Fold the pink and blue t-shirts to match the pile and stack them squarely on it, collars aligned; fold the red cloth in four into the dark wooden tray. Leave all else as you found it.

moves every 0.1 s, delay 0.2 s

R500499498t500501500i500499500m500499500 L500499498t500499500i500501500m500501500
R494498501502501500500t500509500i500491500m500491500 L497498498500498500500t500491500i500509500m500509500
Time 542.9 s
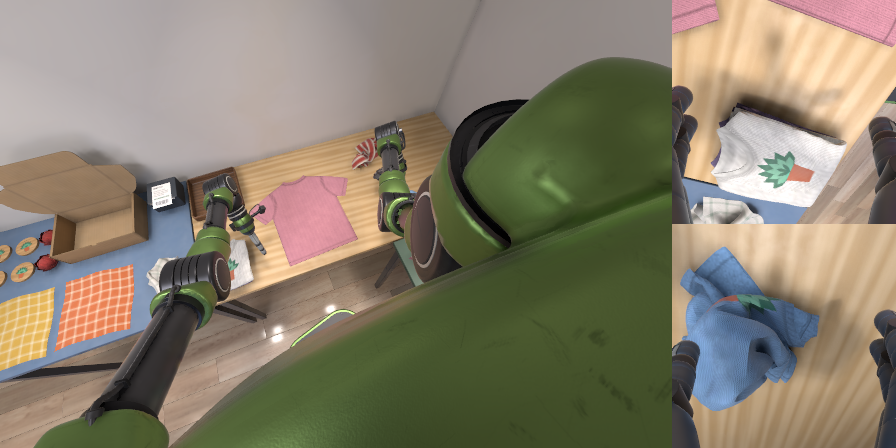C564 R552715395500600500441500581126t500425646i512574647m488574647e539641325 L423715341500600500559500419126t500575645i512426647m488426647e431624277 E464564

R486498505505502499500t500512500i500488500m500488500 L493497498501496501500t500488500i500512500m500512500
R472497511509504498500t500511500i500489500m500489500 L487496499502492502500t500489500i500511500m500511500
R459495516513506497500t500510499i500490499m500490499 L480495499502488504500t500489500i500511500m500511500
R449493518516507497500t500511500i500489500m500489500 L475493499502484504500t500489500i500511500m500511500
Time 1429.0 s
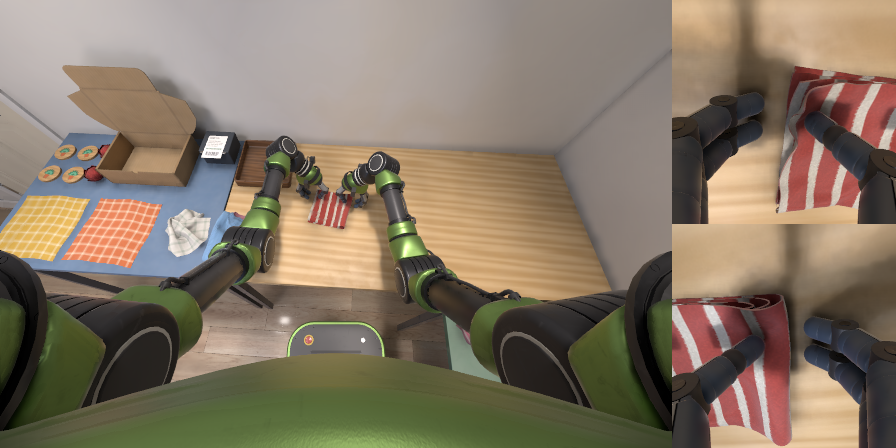C563 R512703377493600500598507481028t500477645i512522646m488522646e548645288 L478703384506600500598494481029t500524645i512478646m488477646e449636302 E500563

R496503500t500505500m500496501 L504504498t500496500i500504500m500504500
R496503500500500503500t500505500i500496500m500496500 L503504498500500498500t500496501i500504501m500504501
R495503500500500503500t500505500i500495500m500495500 L504504498i500504501
R496503499500500504500t500505500i500495500m500494500 L504504498500500498500t500497501i500505501m500504501
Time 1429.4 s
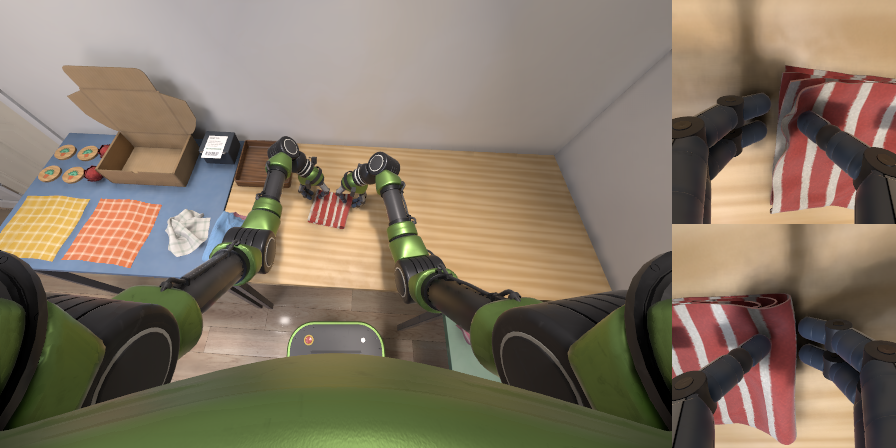C563 R511702377490599501598510481019t500482646i512519647m488518647e548645288 L479703384506600500598494480020t500518645i512482646m488481646e450636302 E500563

R496503500500500505500t500505500 L504505497499500497500t500496500i500506500m500505500
R497503500499500507500t500505500i500496500m500495500 L504505497499500496500t500495500i500506499m500505500
R497504500499500508500t500505500i500496500m500495500 L504505497499500495500t500496500i500506499m500505500
R497504499500500508500t500505500m500495500 L503504497500500495500t500496501i500505500m500504501
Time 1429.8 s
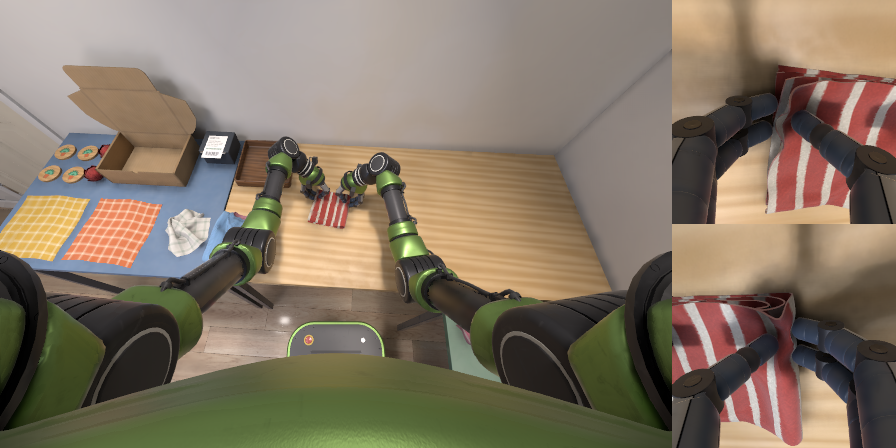C563 R510703377486599501597514481008t500488646i512514646m488512647e548645288 L481703383509600500598491480010t500513645i512488647m488485646e450636302 E500563

R498503499500500505500t500506500i500496501m500495500 Lt500496500i500505500m500504500
Rt500506500m500494500 L501505498t500496500i500505500m500504500
R499504498t500502499i500496500 Lt500494500i500507499m500505500
Ri500495500m500493499 L501505498t500499500i500507499
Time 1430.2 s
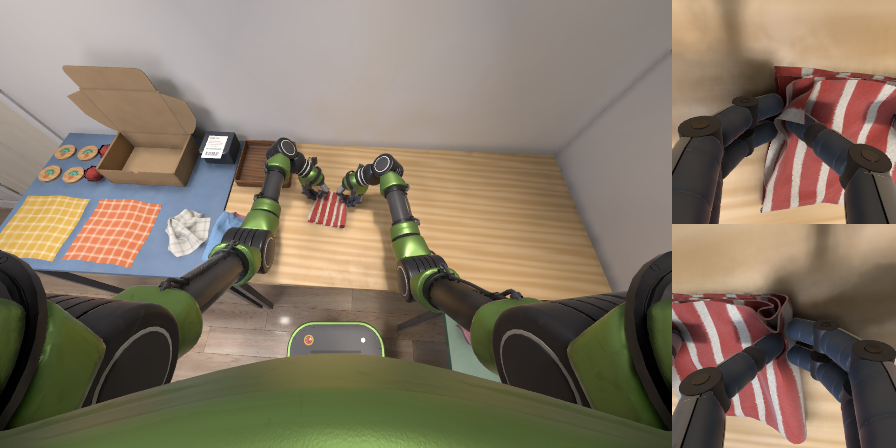C563 R509702377478598501596521481002t500491647i512511646m488509647e549645288 L481702383513599500597487480003t500510646i512491647m488489647e449636302 E500563

Ri500494500m500492499 Li500507499m500505500
Rt500502499m500493499 Li500508499m500506500
Ri500494500 Lm500506499
Ri500494500m500496499 Lm500506499
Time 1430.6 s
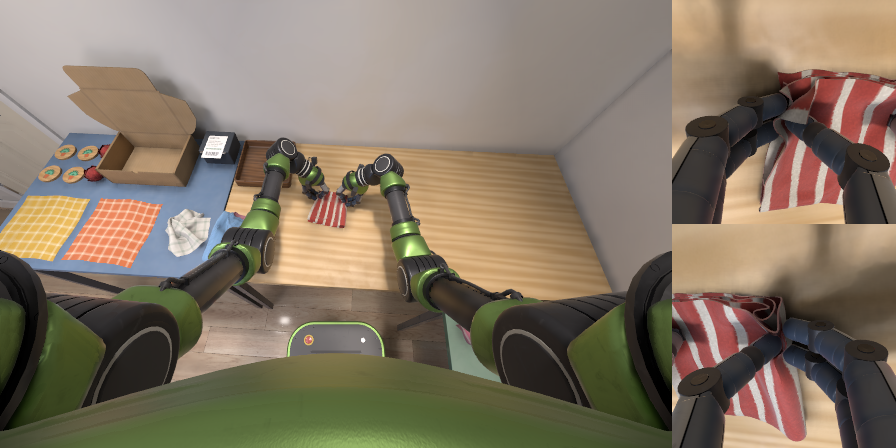C563 R509702377478598501596522481000t500489647i512508647m488505648e549645288 L481702383514599500597487480001t500510646i512494648m488491647e449636302 E500563

Ri500496499m500496498 Li500504498m500507499
Rt500516493i500491495m500488494
Rt500526486i500483490m500479489 Lt500493497i500508497m500505498
Rt500534479i500476486m500473484 Lt500481491i500517492m500513493
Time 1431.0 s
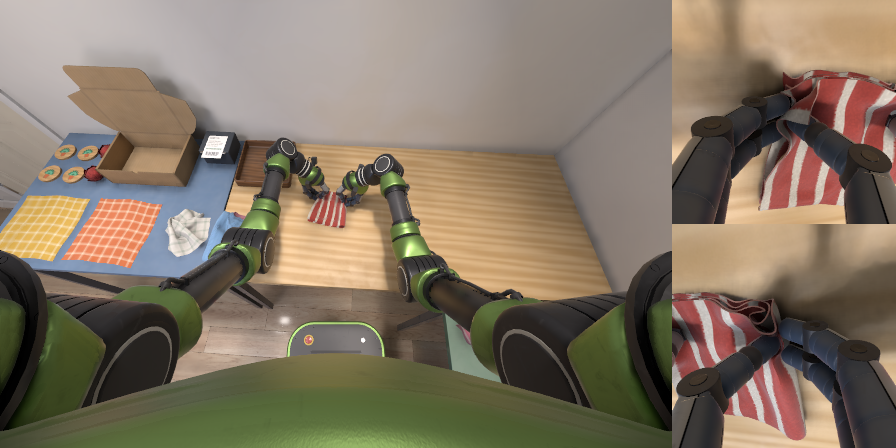C563 R509703377478598501596522481000t500488647i512505647m488504648e549645288 L481702383514599501597486480000t500511646i512495648m488494647e449636302 E500563

Rt500533479 Lt500472483i500525486m500521488
Lt500470481i500527484m500523486
Rt500529481i500478487
Lm500520488
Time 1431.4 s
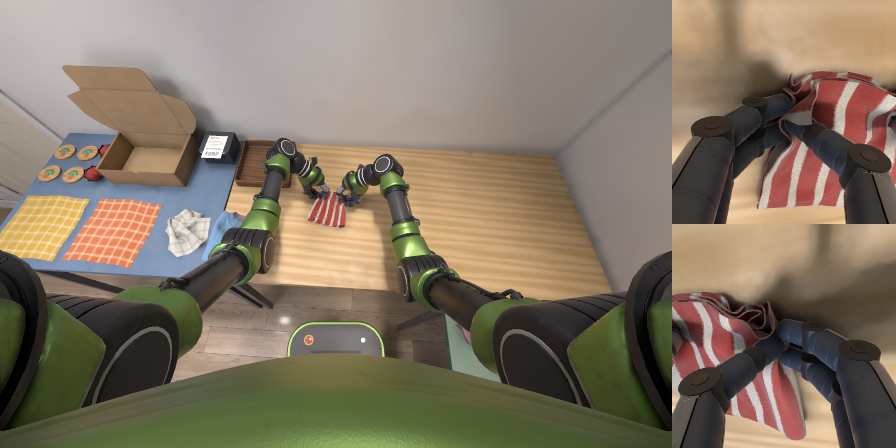C563 R509703377478598501596522481000t500492645i512503646m488502647e549645288 L482702383514599501597486480000t500509645i512496648m488497646e449636301 E500563

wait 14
R500500498 L499501497500500500500
R500496498501500500500 L499498497500500499500
R501491497502500500500 L498493497501499498500
R501485497503500500500 L498487497502499497500
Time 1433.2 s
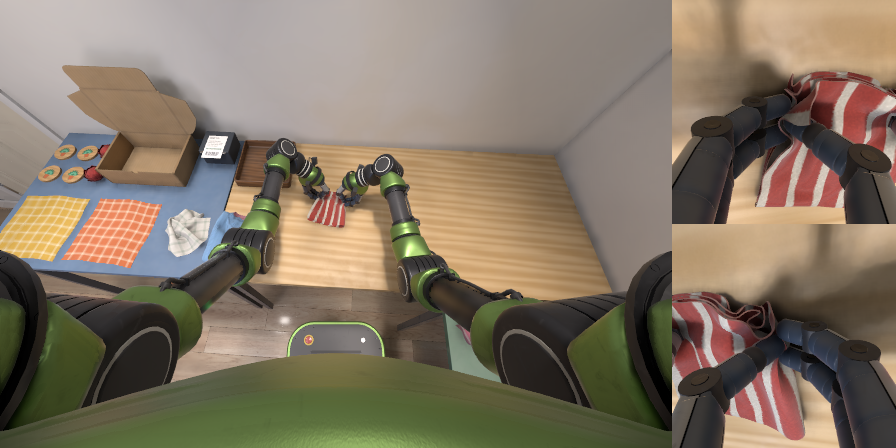C563 R509703377478597501596522481000t500492645i512503646m488502647e549645288 L482702383514599501597486480000t500508645i512496648m488498645e449637301 E500563

R502481497504500500500 L497482497504499496500
R502481496504499500500t500529482 L498480496504500496500
R501483496 L498483496503500496500
R501487498502500500500 L498487498502500497500
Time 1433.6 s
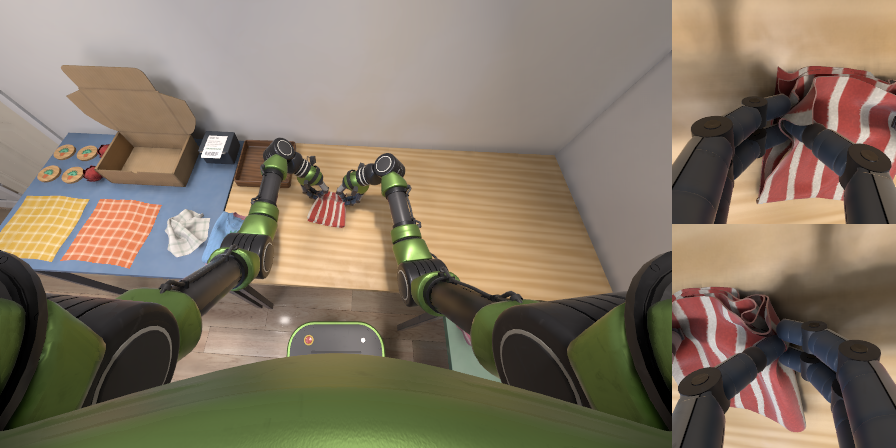C563 R509699376478597503596523481000t500492645i512503646m488502647e549646285 L481699382517599503597484481000t500508645i512496648m488498645e448638297 E500563

R500492499
R500496499501500500500 L499496499
hold
hold
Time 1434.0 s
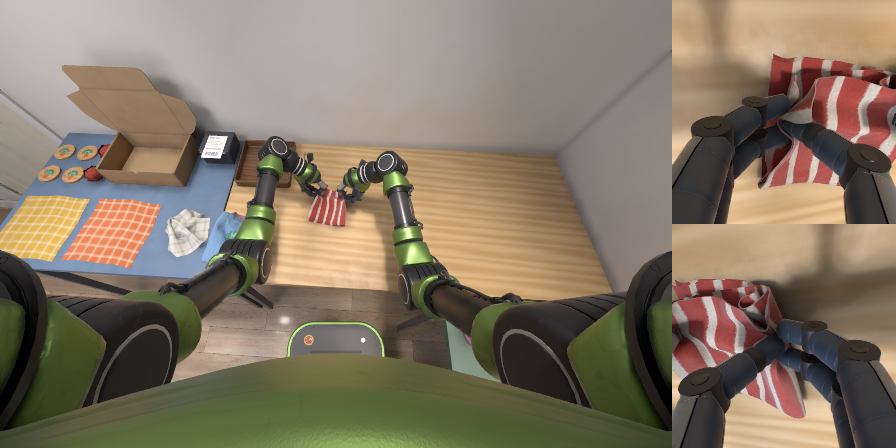C563 R509695376478597506596523482000t500492645i512503646m488502647e550647283 L481695382521598506596481480000t500508644i512496648m488498645e447640295 E500563

hold
hold
hold
hold
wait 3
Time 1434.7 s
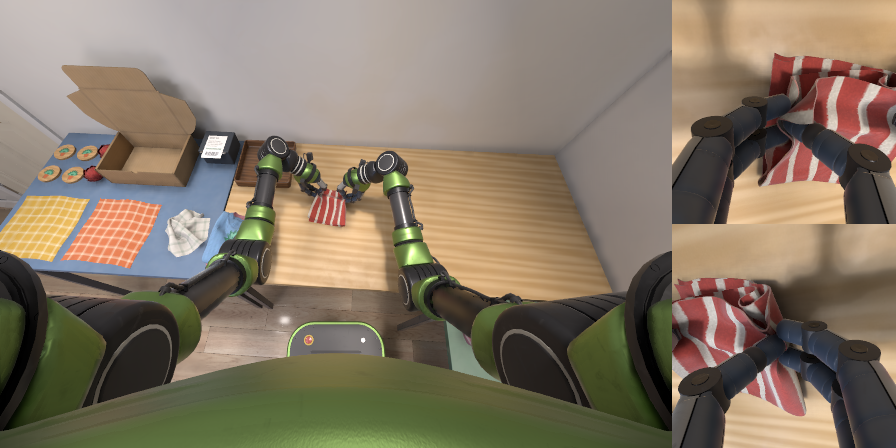C563 R509694376478597506596523483000t500492645i512503646m488502647e550647283 L481695382521598506596481480000t500508644i512496648m488498645e447640295 E500563

hold
hold
hold
hold
hold
hold
L500499499501500500500
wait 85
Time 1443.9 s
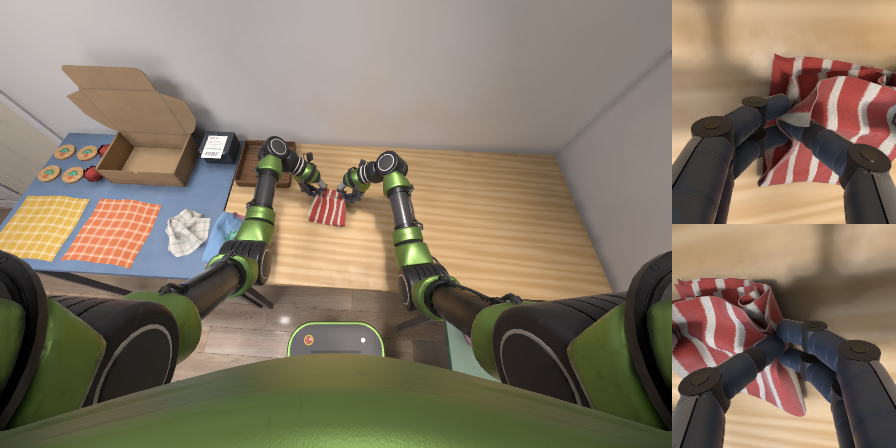C563 R509694376478597506596523483000t500492645i512503646m488502647e550647283 L481695382521598506596481480000t500508644i512496648m488498645e447640295 E500563

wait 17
R501501499499500499500 L500501499499500500500
R501504499 L500504500
R501507499498500499500 L499507500498500501500
R501510499497500499500 L499509500497500501500
R501511499496500498500 L499510500497501501500
R501511499496500498500 L499511500497501501500
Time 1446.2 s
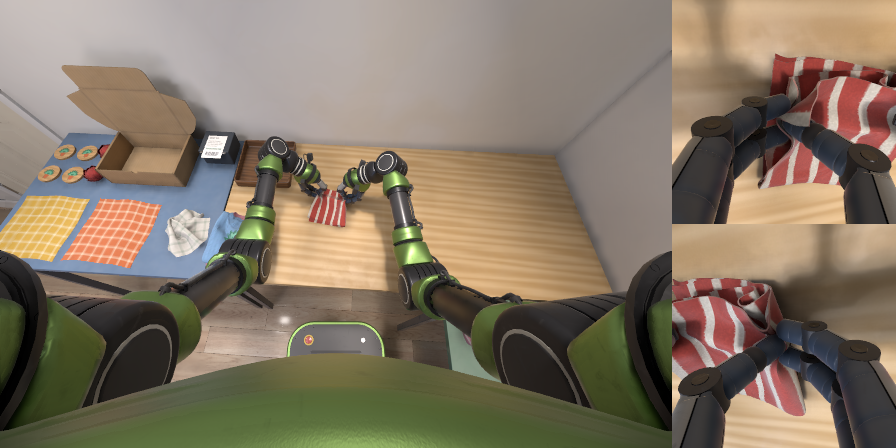C563 R510696375478597505596522482000t500492645i512503646m488502647e550647283 L480696382521598505596481480000t500508644i512496648m488498645e447640296 E500563

R500509499497500498500 L499510500
R500508499 L499507500498500501500
R500505499499500499500 L500504499
hold
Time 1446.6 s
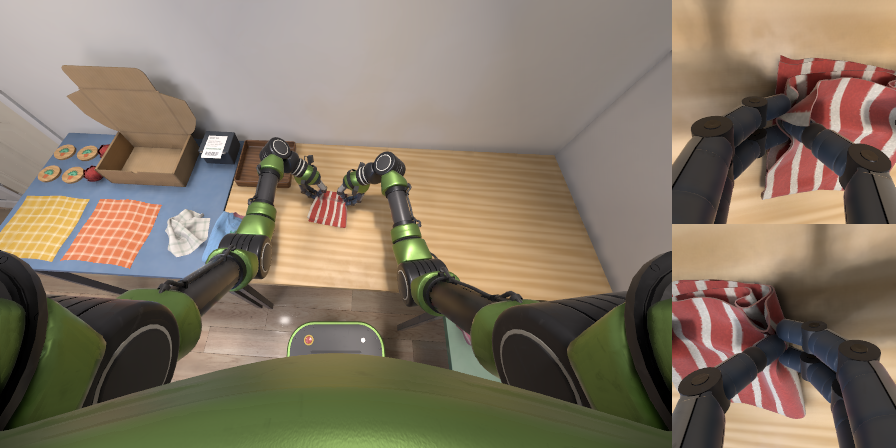C563 R510699375480598501596520482000t500492645i512503646m488502647e549646285 L480699382519598502596481480000t500508644i512496648m488498645e447638298 E500563

hold
hold
hold
hold
R502499499500501499500t500528482i500479488m500477486 L499499499500500501500t500474484i500526485m500518489
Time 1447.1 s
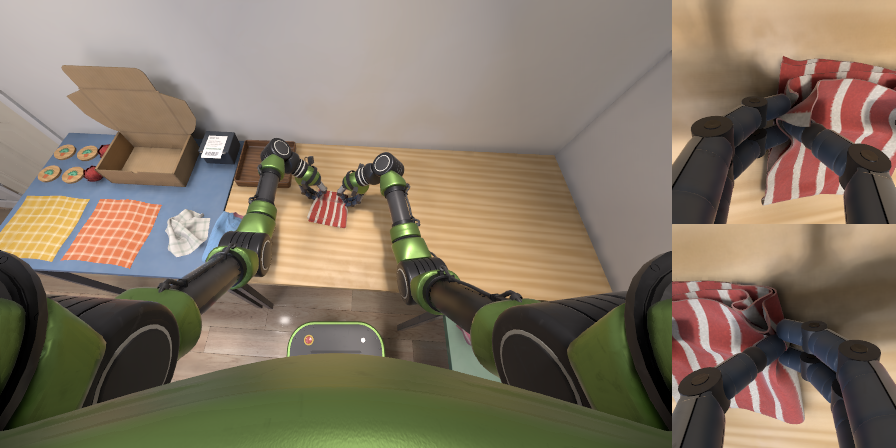C563 R510701375481598500596519481000t500492645i512503646m488502647e549645286 L480701382519598501596482481000t500508644i512496648m488498645e447638299 E500563

R503499499499501498500t500516490i500491494m500489493 L497499499t500485491i500513491m500507495
R504499499t500494499i500511500m500511499 L496499499500500502500t500506499i500491498m500487500
R504499499500500497500t500480501i500523501m500525500 L496500500500500503500t500520502i500477499m500475502
R504500498500500497500t500477501i500525501m500525500 L496500500t500524503i500476500m500474502
R504499498500500497500 L496500500500500503500t500518502m500482502
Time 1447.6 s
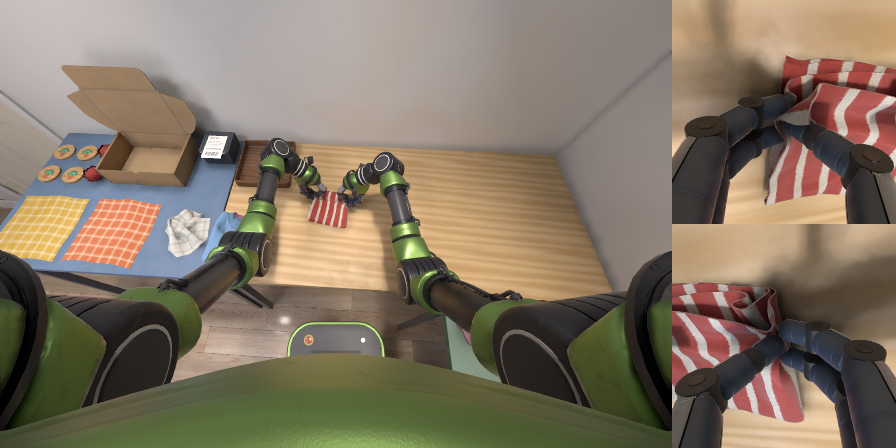C563 R511701375482598500597517481000t500490644i512508645m488506646e549645286 L479701382518598500597483481000t500509643i512493646m488493644e447637299 E500563

R504499498500500497500t500493500i500508500m500508500 L496499500500500503500t500507500i500492500m500493500
R504499498500500497500 L496499500500500503500
R504500498500500497500i500499500 L496499500500500503500
R504500498500500497500 L496499500500500503500
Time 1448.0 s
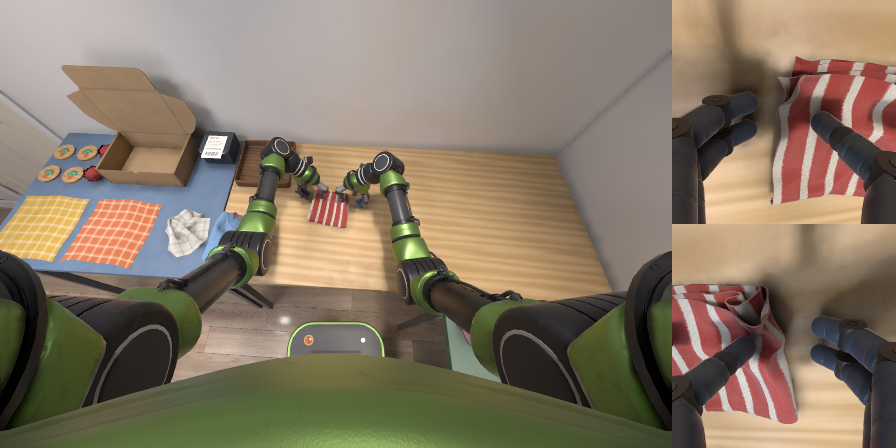C563 R512701375486599500597514481041t500470645i512529647m488528646e549645286 L478701382514599500597486481040t500530646i512472647m488472647e447637299 E500563

R504499498 L496499500
R504499498500500497500 L496499500500500503500
R504499498 L496499500
R504499498500500497500 L496499499500500503500
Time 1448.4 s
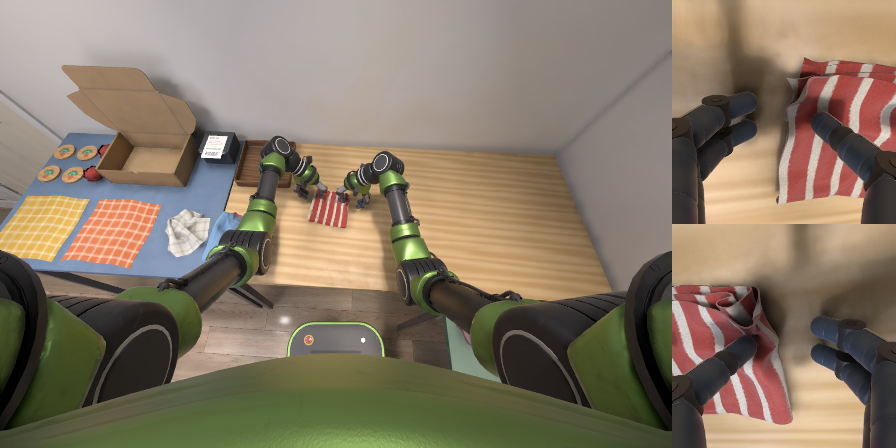C563 R513701375489599500597511481040t500470645i512528647m488528646e549646286 L477701383511599500597489481040t500529645i512472647m488472647e448637300 E500563

R503499499500500497500 L498498499500500503500
L499498499500500503500
R500499499500500498500
R500499499
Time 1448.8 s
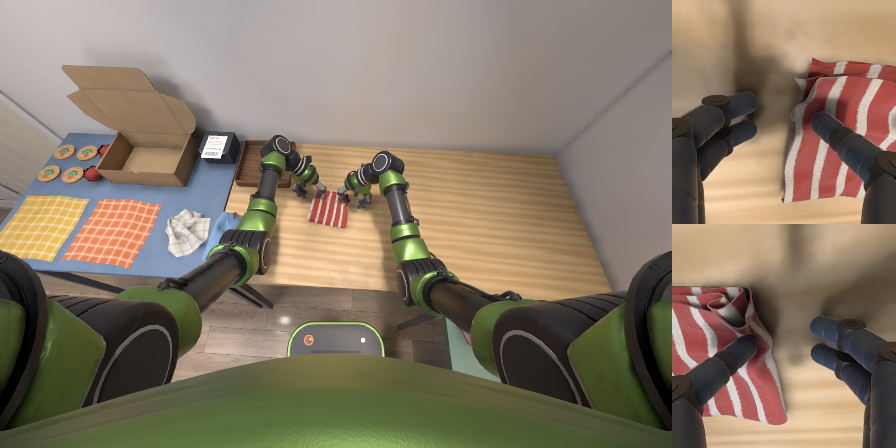C563 R515701374492600499598508481040t500470645i512528647m488528646e549646285 L475701383508600500598492481040t500529645i512472647m488472647e448637300 E500563

hold
hold
R502498498 L500497499
R504497498 L500495499
R506496498501500500500 L501493498500500501500
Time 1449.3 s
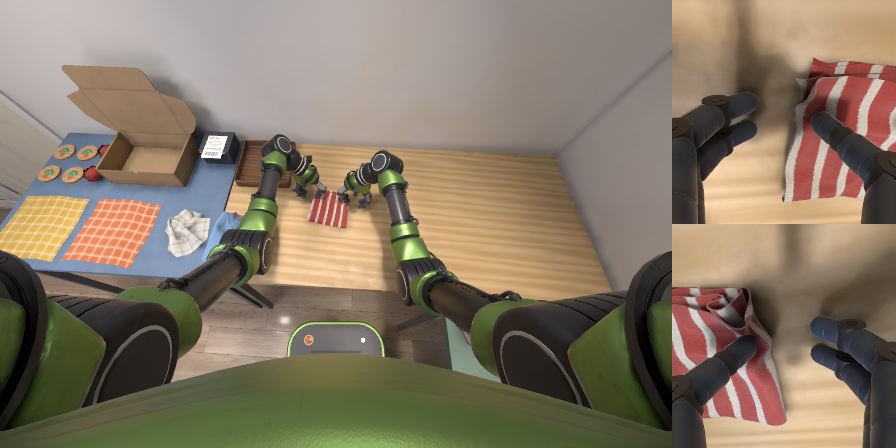C563 R515701375493600499598506481040t500470645i512528647m488528646e548646286 L475701383507600500598493481040t500529645i512472647m488472647e448637300 E500563

R508494498 L501491498
R508493498 L502491498500500502500
R508491498 L503491499
R506491498 L504493499
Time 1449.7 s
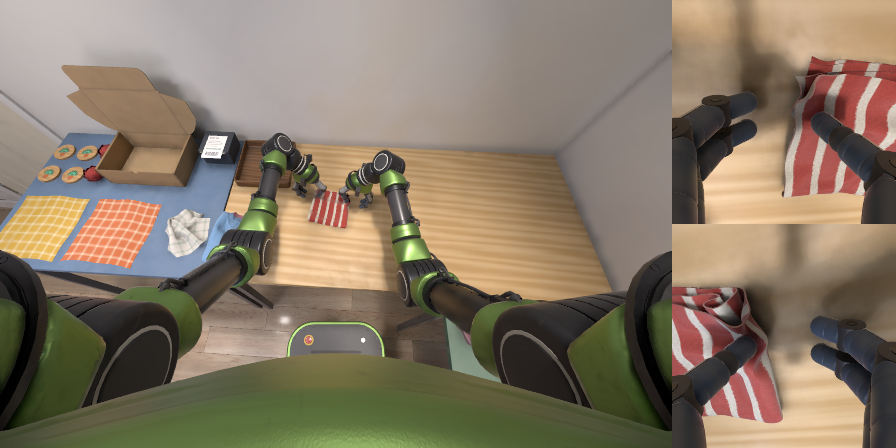C563 R516700374493600500598507481040t500470645i512528647m488528646e549646285 L475699383506600500598494481040t500529645i512472647m488472647e448637300 E500563

R505490498 L505494498
R504489498 L506495498
R504488498 L506496498
R503489498 L506497498
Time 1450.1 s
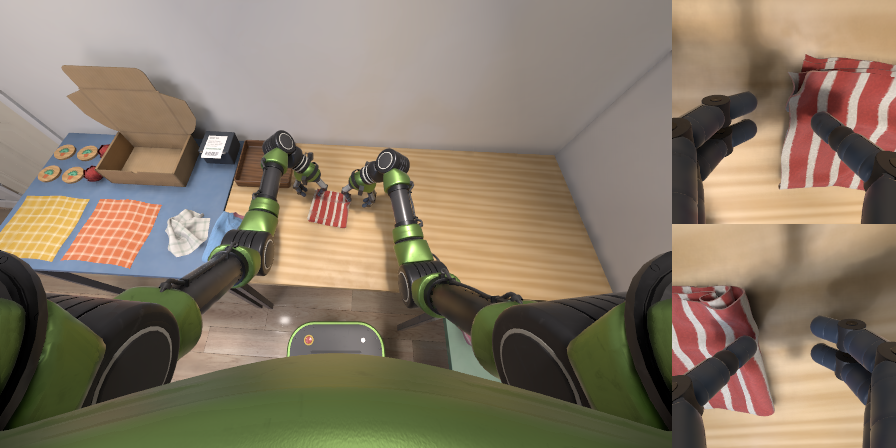C563 R518697374493600500598507481040t500470645i512528647m488528646e550646284 L476697383505600500598495481040t500529645i512472647m488472647e449637300 E500563

R502491498 L505498498
hold
hold
hold
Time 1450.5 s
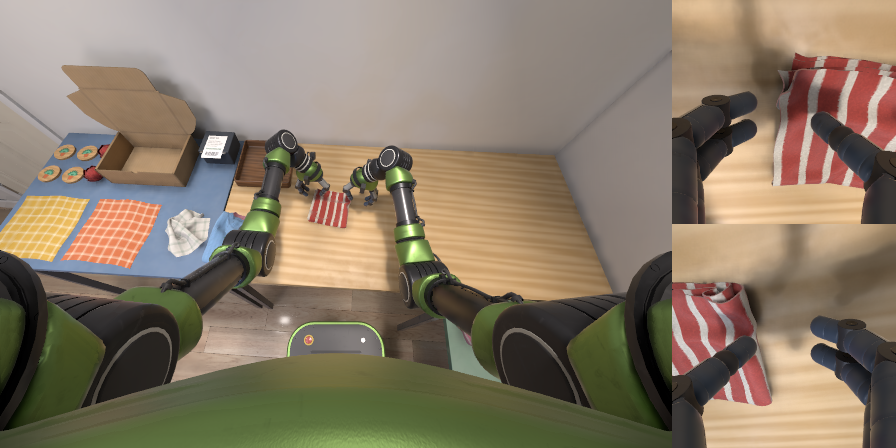C563 R520694374493600500598507481040t500470645i512528647m488528646e550646284 L478696382505600500598495481040t500529645i512472647m488472647e450637300 E500563

L500499499
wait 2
R495499500 L499499499
R490499501 L499499499501500499500
R483500503 L498499500
R480501504500499499500 L497499500
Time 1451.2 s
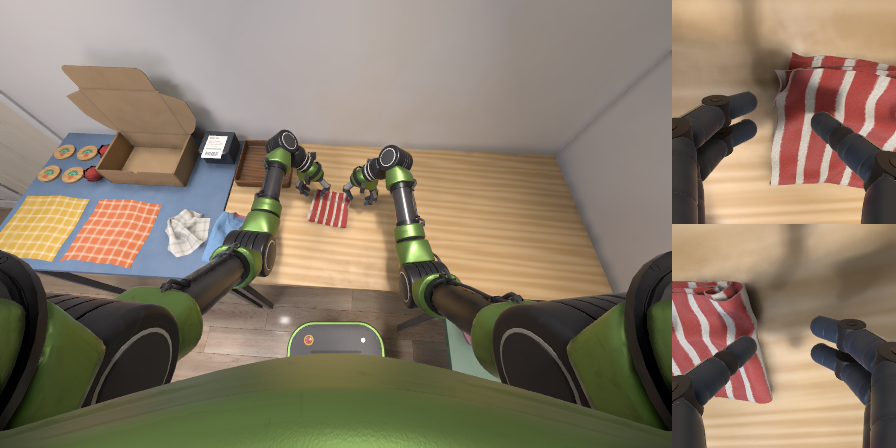C563 R519693374493600500598507481040t500470645i512528647m488528646e550646284 L479696382505600500598495481040t500529645i512472647m488472647e450637299 E500563

R481503503 L497499500500500499500
R486505502 L497499499
R491511501 L498499499500500499500
R494516500 L498499499
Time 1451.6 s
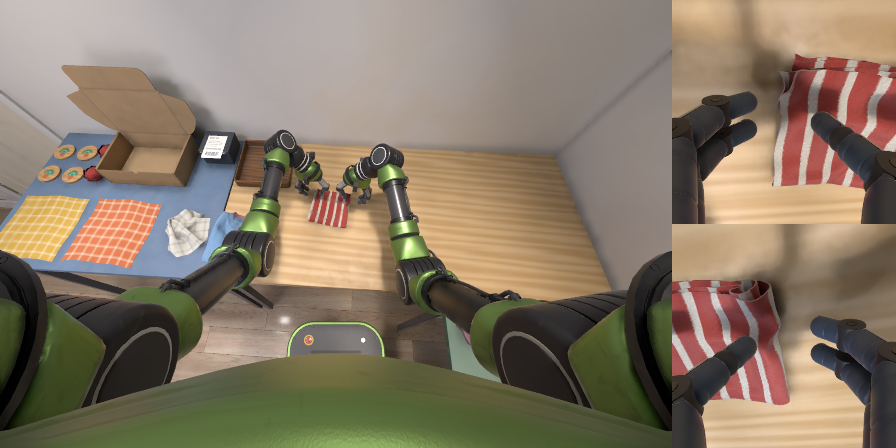C563 R513694375494600500598506481040t500470645i512528647m488528646e548645286 L478696383506600500598494481040t500529645i512472647m488472647e449637299 E500563

R497518500
R498516499
R500511499
hold
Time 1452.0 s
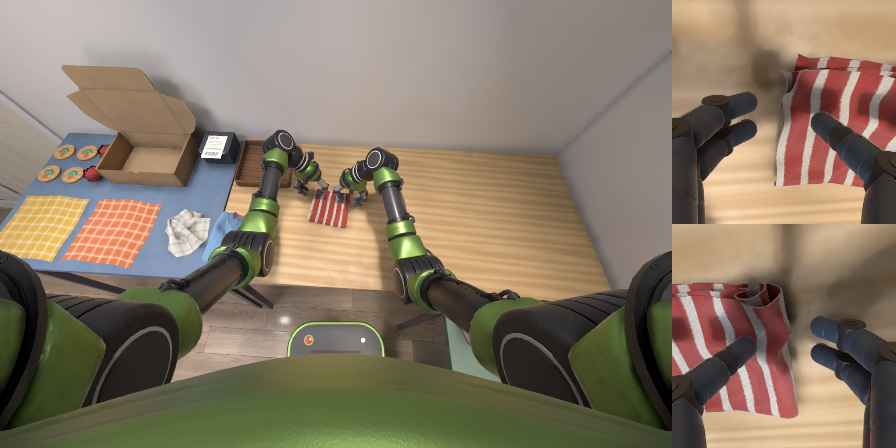C563 R511699375494600500598506482040t500470645i512528647m488528646e547645287 L477696383507600500598493481040t500529645i512472647m488472647e449637299 E500563

hold
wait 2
R500500499
R500502499
R499504499
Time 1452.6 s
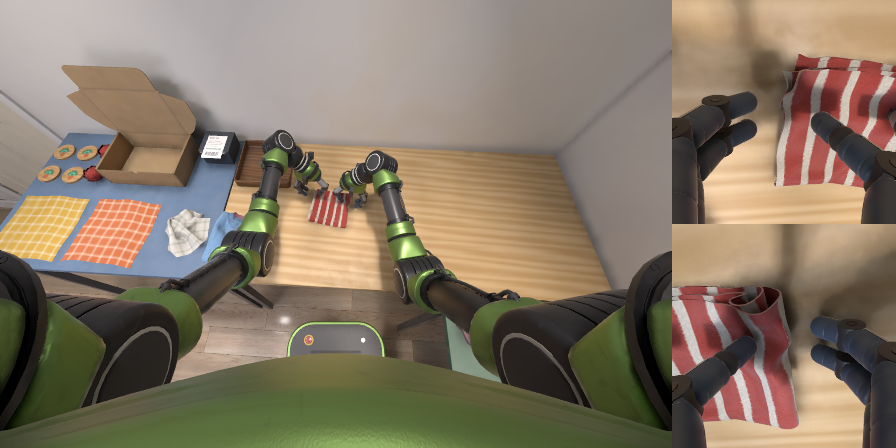C563 R511701375494600500598506481040t500470645i512528647m488528646e547645287 L477696383507600500598493481040t500529645i512472647m488472647e449637299 E500563

R499505499
R499505499
R500505499
hold
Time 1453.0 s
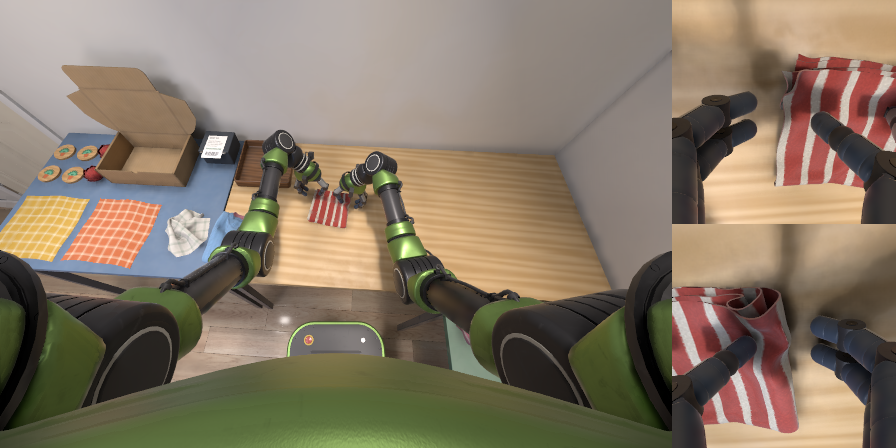C563 R511702375494600500598506481040t500470645i512528646m488528646e547645287 L477696383507600500598493481040t500529645i512472647m488472647e449637299 E500563

R500504499
R500503499
Rt500501500
Ri500501501m500501501
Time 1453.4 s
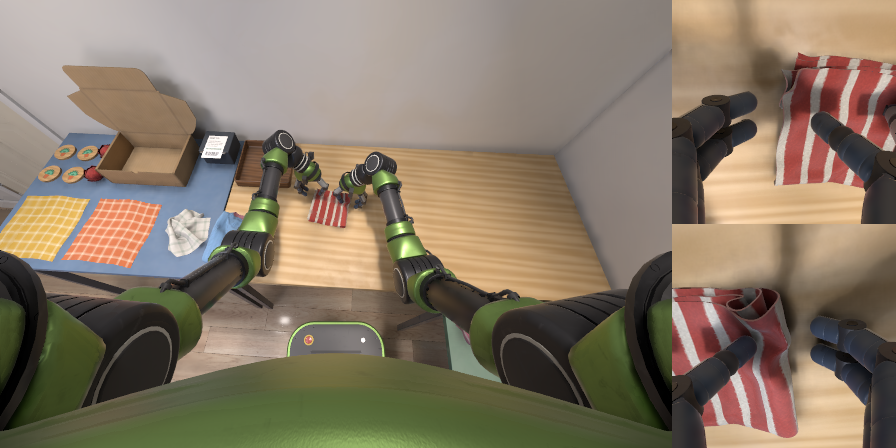C563 R511703376495600500598505481040t500470645i512528646m488527646e547645287 L477696383507600500598493481040t500529645i512472647m488472647e449637300 E500563

R500504499
hold
Rm500501501
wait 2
R500504499500500500500
R500504499500500499500t500500501i500500502
hold
R500504499500500499500
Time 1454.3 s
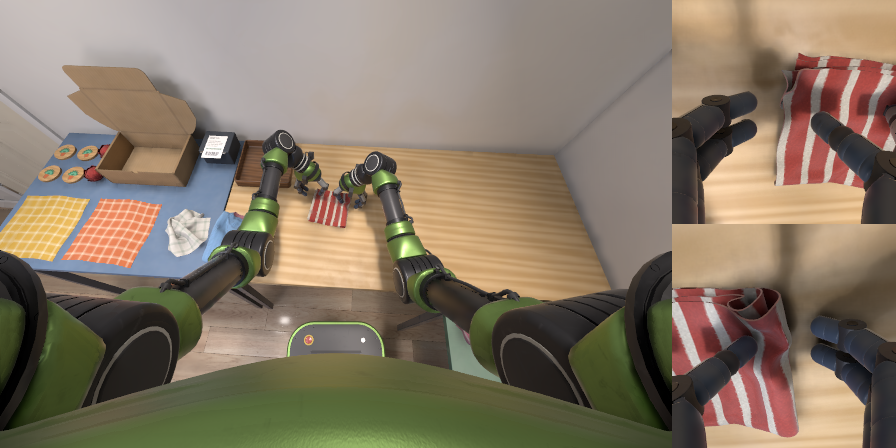C563 R511703376495600500598505481040t500471645i512528646m488528646e547645287 L477696383507600500598493481040t500529645i512472647m488472647e449637300 E500563

R500505499500500499500i500501501
hold
R500504499m500501500
hold
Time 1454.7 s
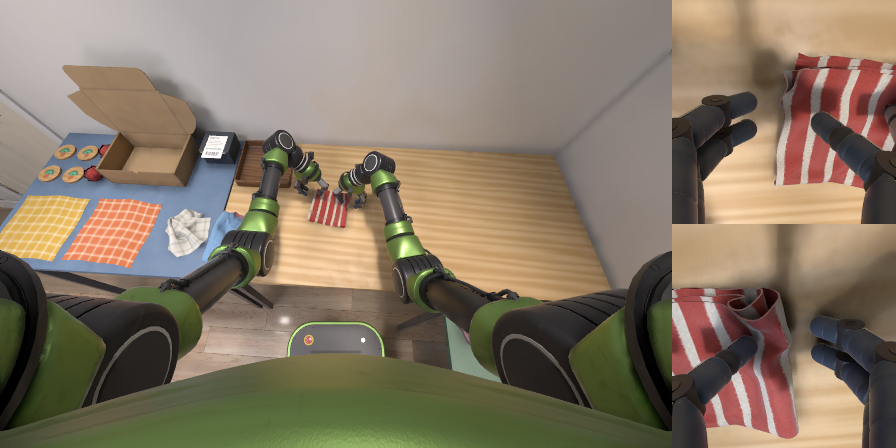C563 R511703376497600500598503481040t500471646i512528647m488528647e547645288 L477696383507600501598493481040t500529645i512472647m488472647e449637300 E500563

Ri500501500
Rt500500499
Rm500499500
hold
Rt500499500m500499500
hold
Rt500503501i500496500m500495500
R499503499t500504501i500495500
R498503500500500501500m500495500
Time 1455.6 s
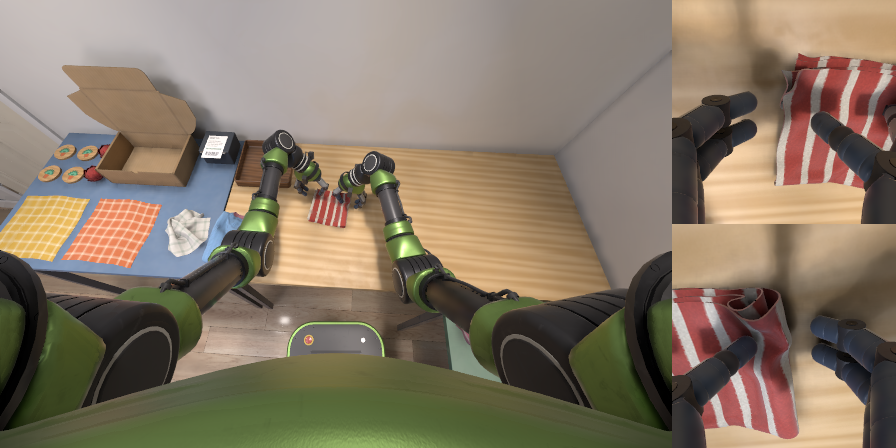C563 R511703376497600500598503481040t500471645i512528647m488528647e546645287 L477696383507600501598493481040t500529645i512472647m488472647e449637300 E500563

R497503499t500505500i500495500m500495500
R497503499500500501500t500505500i500495500m500495500
R497503499500500501500t500505500i500495500m500495500
R496503499500500502500t500505500i500495500m500495500
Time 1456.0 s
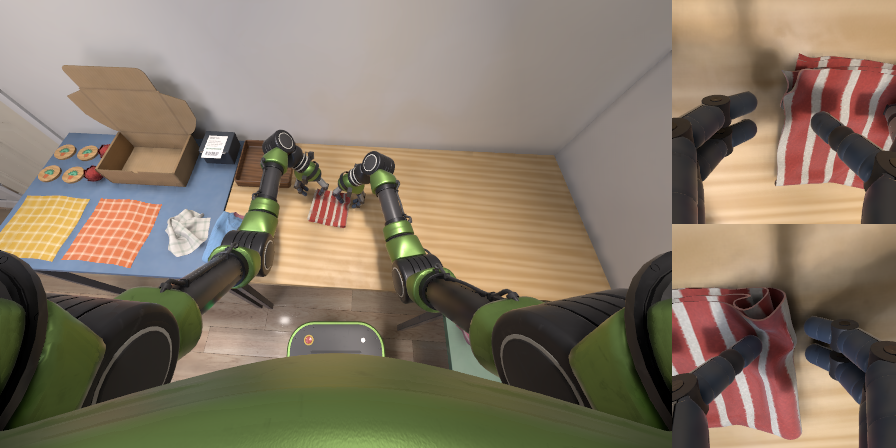C563 R510703376496600500598504481030t500475646i512523647m488523647e546645287 L477696383507600500598493481040t500529645i512472647m488472647e449637300 E500563

R496503499t500505500i500495500m500495500
R496503499500500502500t500505500i500495500m500495500
R496503499499500502500t500505500i500495500m500495500
R496504499499500503500t500505500i500495500m500495500
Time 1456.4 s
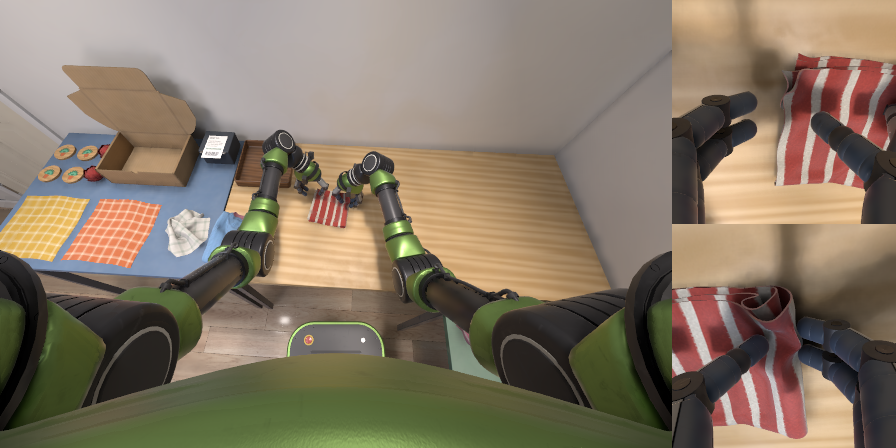C563 R509703376494600501598506481020t500480645i512517647m488517647e546645288 L477696383507600500598493481040t500529645i512472647m488472647e449637300 E500563

R497504499500500504500t500505500i500495500m500495500
R497504499500500505500t500505500i500495500m500495500
R497504499500500507500t500505500i500496500m500495500
R497504499500500508500t500505500i500496500m500495500
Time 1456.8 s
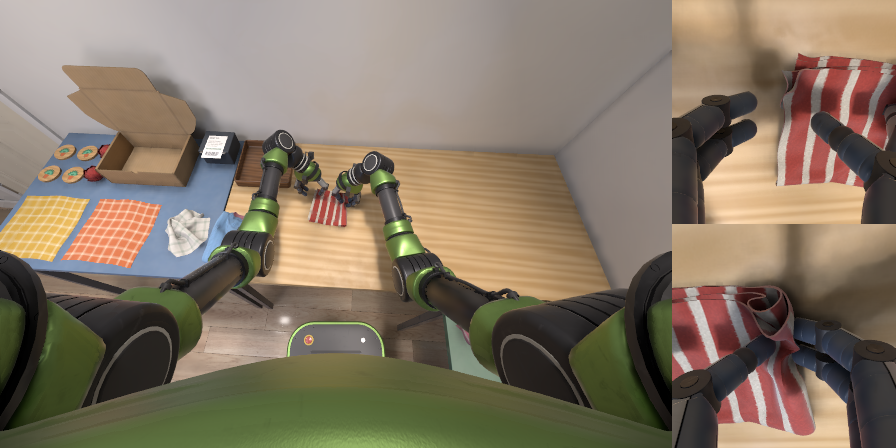C563 R507703377490600500598510481009t500486645i512512646m488512647e546644288 L477696383507600500598493481040t500529645i512472647m488472647e449637300 E500563

R497504499t500505500i500496500m500495500
R498504498500500504500t500505500i500496500m500495500
Rt500506500i500496501m500494500
R499505498t500501499i500495500
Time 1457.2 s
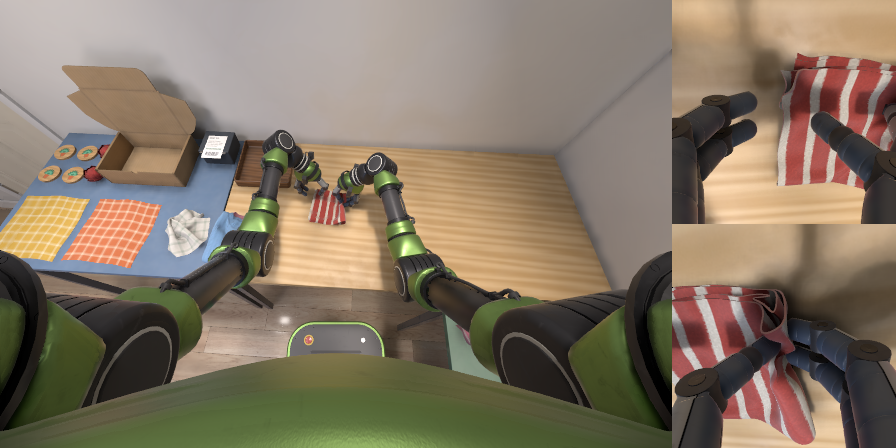C563 R506703377483599501597517481002t500489646i512509646m488508647e547644288 L477696383507600500598493481040t500529645i512472647m488472647e449637300 E500563

Ri500494500m500493499
Ri500493499
R499505498499500500500i500494500
Rt500510496i500495498m500494497
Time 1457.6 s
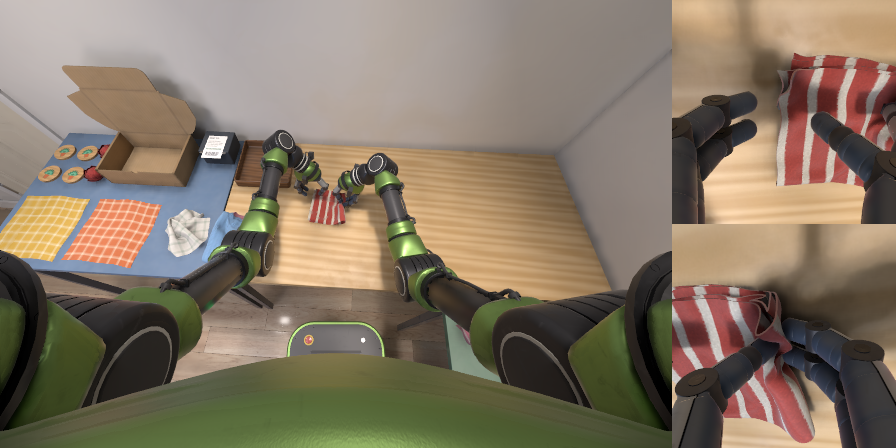C563 R506703377482598501597518481001t500487647i512506647m488505648e547644288 L477696383507600501598493481040t500529645i512472647m488472647e449637300 E500563

Rt500521490i500488493m500486492
Rt500531482i500480488m500478487
Rt500532481i500478487m500476486
hold
Rt500530482
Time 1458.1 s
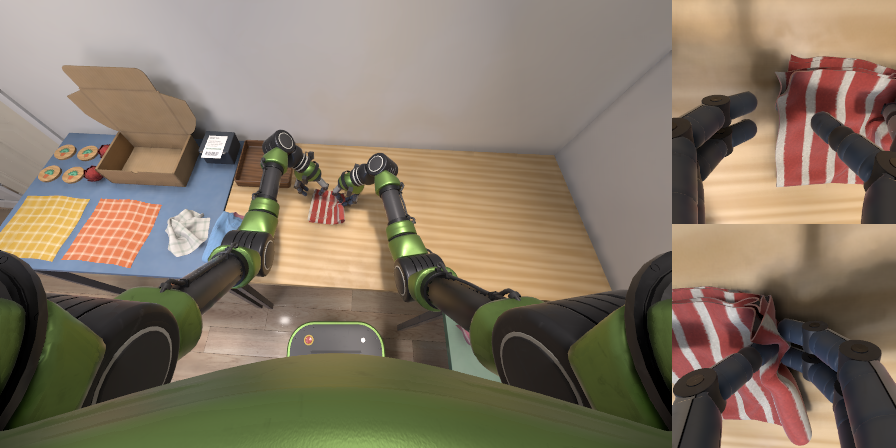C563 R506703377482598501597518481000t500489645i512504646m488503647e547644288 L477696383507600500598493481040t500529645i512472647m488472647e449637300 E500563

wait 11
Rm500477487
R500503497499500501500 Lt500503500i500497500m500497500
R500503497499500502500 L501500499
R500502497499500505500 L502500500500500501500
R500502498499500507500 L503500500
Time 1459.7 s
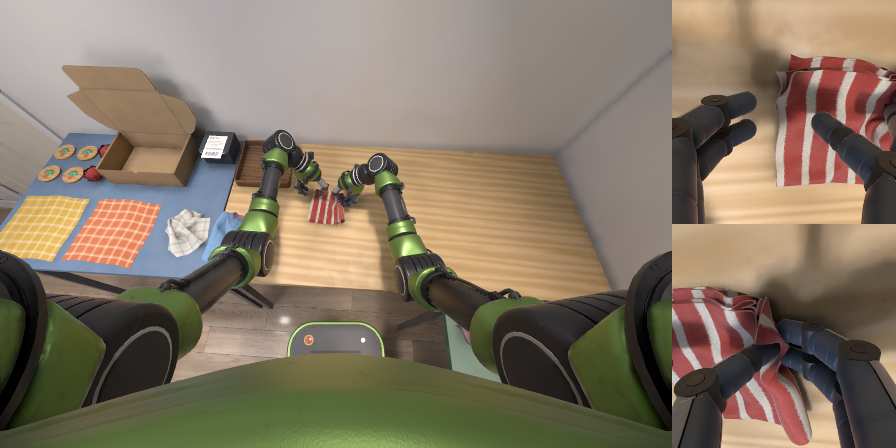C563 R506703377481598500596519481000t500490645i512503646m488503646e548644288 L477696383507600500598493481042t500530645i512471647m488471647e449637300 E500563

R500501498499499510500 L503500500500500502500
R501500498500499511500 L503501500
R501500498500500510500 L503502500500500502500
R501499498500500509500 L503503500
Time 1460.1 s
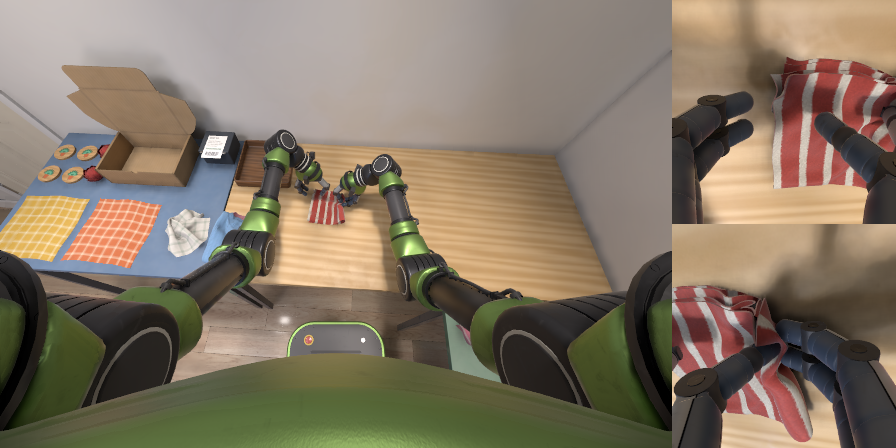C563 R506703377473596499595526481000t500490645i512503646m488503646e549644288 L478696383505600500598495481045t500532645i512469647m488469647e449637300 E500563

R501499499500500507500 L503506499
R501499499500500505500 L502509499500500501500
R500499499500500504500 L502512499
L502511499500500501500
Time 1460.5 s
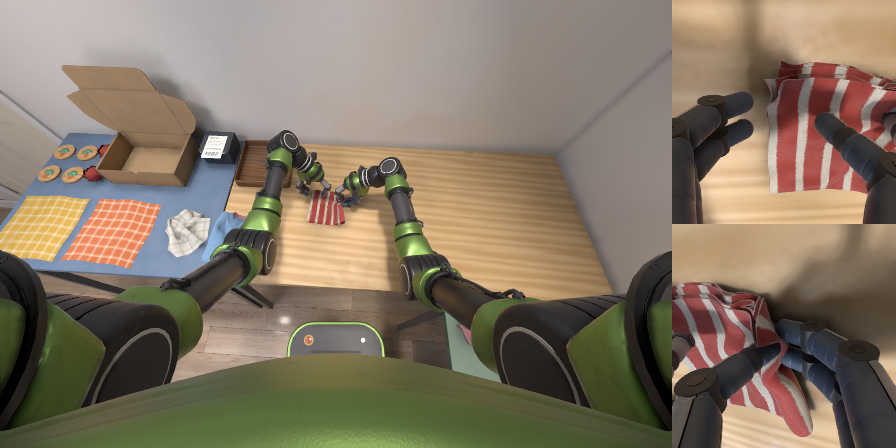C563 R506703376464593499592535481000t500490645i512502646m488503646e550645288 L479697383504600500598496481045t500532645i512469647m488469647e450637300 E500563

R500500499500500502500 L501509499
hold
hold
hold
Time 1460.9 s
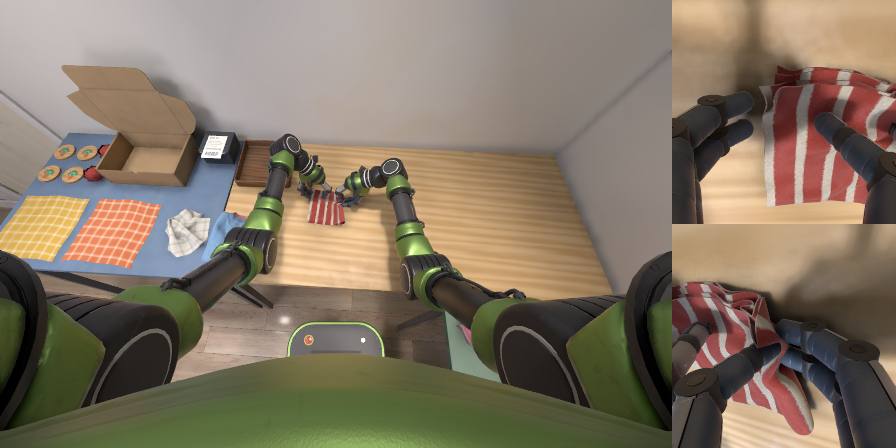C563 R506703376461592499591538481000t500490645i512502646m488503646e551644288 L479701383503600500598497481045t500532645i512469647m488469647e450636301 E500563

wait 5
R499500499
L500501499
L501504499
L501506499
L501507499
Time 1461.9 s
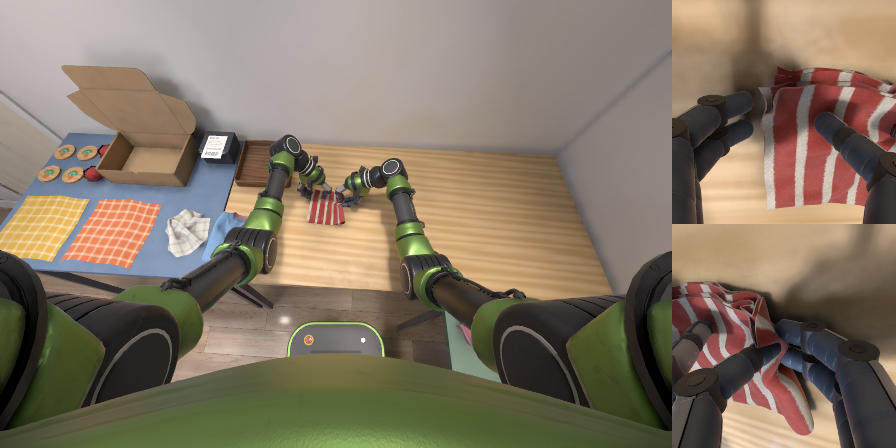C563 R506703376461592499590538481000t500490645i512502645m488503646e551644288 L479702383503600500598497481045t500532645i512469647m488469647e450636301 E500563

L500507499
R500500499
hold
L500505499
